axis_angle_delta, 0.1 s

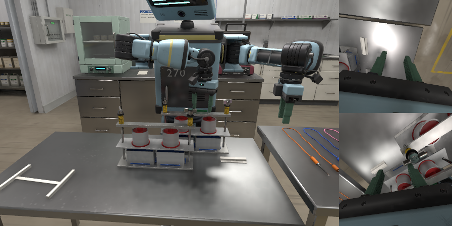R 344 73 276, 0 -1 -100, -35 -94 1, 56. L 503 340 307, 0 0 -100, 99 -11 0, 42. Base. Camera 1237 9 587, -93 -8 -35, -8 100 0

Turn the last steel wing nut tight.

right position: 2.2 -0.2 0.0; rotation: 0.02 0.00 1.00 10.9; gripper: 5.6
left position: 0.0 -0.1 0.0
base: 0.0 0.0 0.0
